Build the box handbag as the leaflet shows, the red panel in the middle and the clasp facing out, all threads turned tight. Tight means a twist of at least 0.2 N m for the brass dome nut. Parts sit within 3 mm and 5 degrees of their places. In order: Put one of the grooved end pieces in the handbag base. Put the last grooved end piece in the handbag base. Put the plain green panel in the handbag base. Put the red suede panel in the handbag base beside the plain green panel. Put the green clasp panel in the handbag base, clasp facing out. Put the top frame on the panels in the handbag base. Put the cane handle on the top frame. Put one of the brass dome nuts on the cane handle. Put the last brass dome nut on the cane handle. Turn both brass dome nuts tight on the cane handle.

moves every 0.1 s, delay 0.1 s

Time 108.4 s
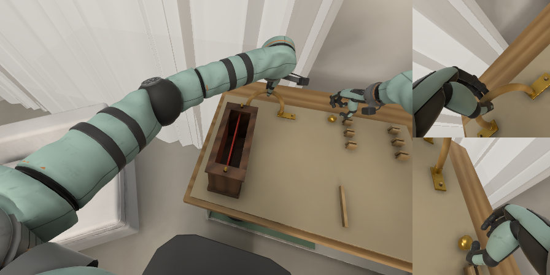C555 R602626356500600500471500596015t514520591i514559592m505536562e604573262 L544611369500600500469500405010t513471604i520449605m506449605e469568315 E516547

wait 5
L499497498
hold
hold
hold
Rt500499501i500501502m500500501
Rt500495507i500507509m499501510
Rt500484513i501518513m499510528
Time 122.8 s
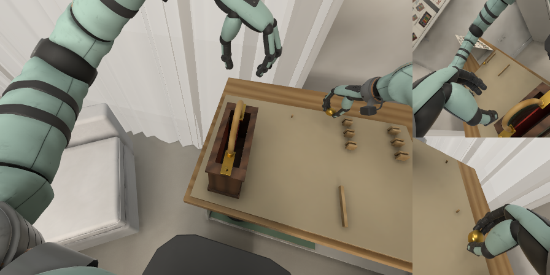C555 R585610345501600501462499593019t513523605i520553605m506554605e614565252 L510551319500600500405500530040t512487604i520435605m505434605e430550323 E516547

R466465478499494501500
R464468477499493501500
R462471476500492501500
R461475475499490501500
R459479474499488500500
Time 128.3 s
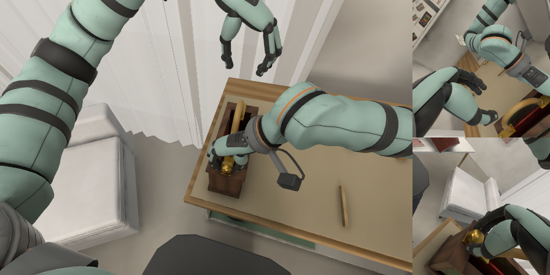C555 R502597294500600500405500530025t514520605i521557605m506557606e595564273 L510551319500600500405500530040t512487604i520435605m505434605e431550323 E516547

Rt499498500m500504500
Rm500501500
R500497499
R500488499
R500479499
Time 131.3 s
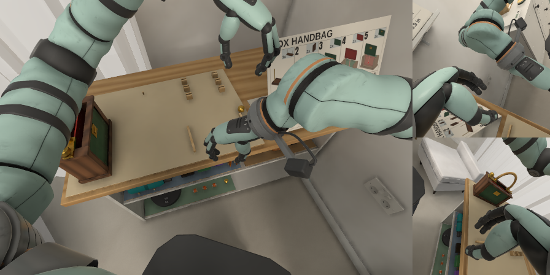C555 R502587295500600500405500530033t513517605i521562605m506562606e595556275 L509551319500600500405500530040t512487604i520435605m505434605e430551323 E516547

hold
hold
hold
hold
hold
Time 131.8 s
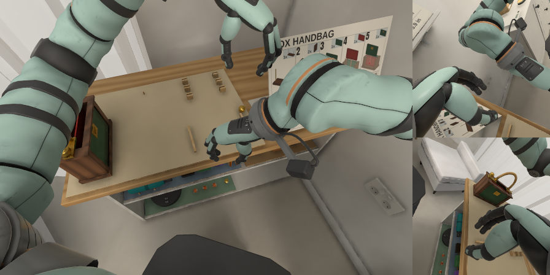C555 R502587295500600500405500530033t513517605i521562605m506562606e595556275 L510551319500600500405500530040t512487604i520435605m505434605e430551323 E516547

E504498
E519491
E537483
E544479
E534484
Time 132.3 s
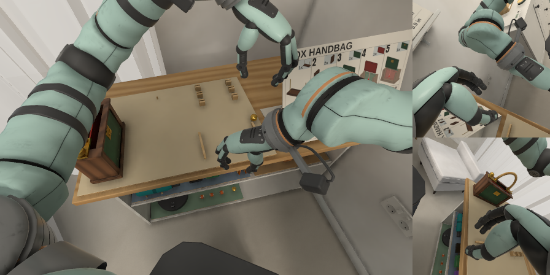C552 R509588293500600500408500539033t513517605i521562605m506562606e599556265 L518552316500600500408500539040t512487604i520435605m505434605e439551328 E522544

hold
hold
hold
hold
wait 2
Rt500498500i499502500m500502500 L503508505500498500500
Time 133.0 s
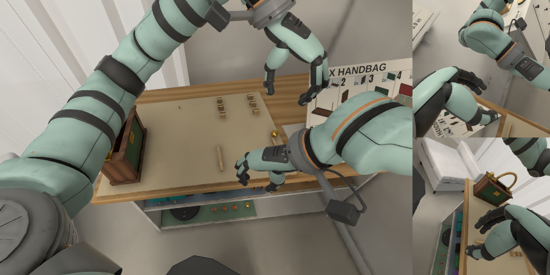C549 R514589291500600500412500547033t513517605i521562605m506562606e602557254 L526553313500600500412500547040t512487604i520435605m505434605e449552332 E527542

L506520513500496500500
L510530520500494500500
Ri500501500 L512537525500493500500
L513540527501493500500
L513541527501492500500e507532494
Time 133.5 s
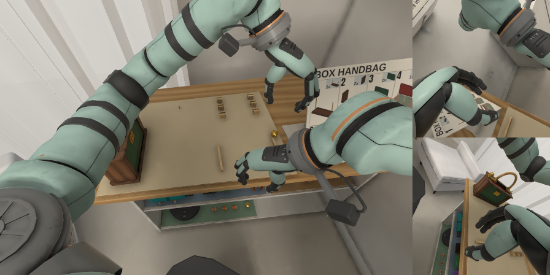C549 R514589291500600500412500547036t513515605i520564605m506564606e602557254 L531568324500600499408500538040t512487604i520435605m505434605e450565331 E527542

L513541527501492500500e509532492
L514541527501492499500
L514541527501492499500
L513541527501491500500
L514541527501491500500
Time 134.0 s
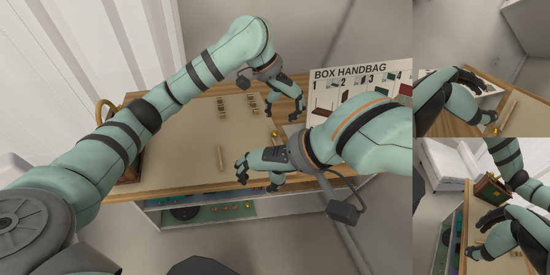C549 R514589291500600500412500547036t513515605i520564605m506564606e602557254 L538590338500600499403500526040t512487604i520435605m505434605e453577328 E527542

L514541527501492500500
L514541527502492499500
L513541527502492499500
L513539527501492500500
L512536525501492500500
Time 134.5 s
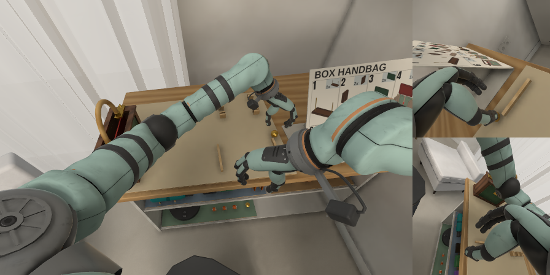C549 R514589291500600500412500547036t513515605i520564605m506564606e602557254 L547616355500600499400500509040t512487604i520435605m505434605e465585322 E527542

L509528518502494499500
L507518512502496499500
L504508506
L500500501501499500500
L499497499
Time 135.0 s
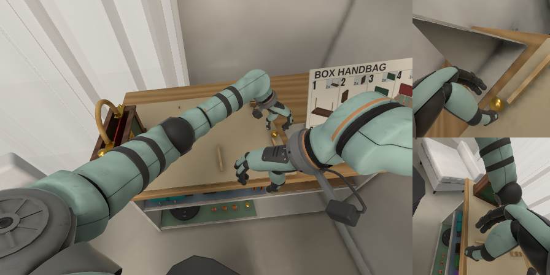C549 R514589291500600500412500547036t513515605i520564605m506564606e602557254 L551628363500600499400500501040t512487604i520435605m505434605e471584319 E527542

hold
hold
hold
L500498498
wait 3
L499505498
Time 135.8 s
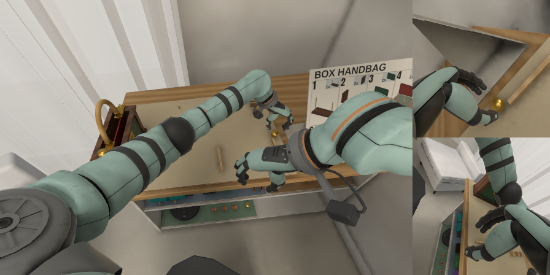C549 R514589291500600500412500547036t513515605i520564605m506564606e602557254 L551628363500600500400500501040t512487604i520435605m505434605e471584319 E527542

L499513497
L499515497
L499513498
L499507498
hold
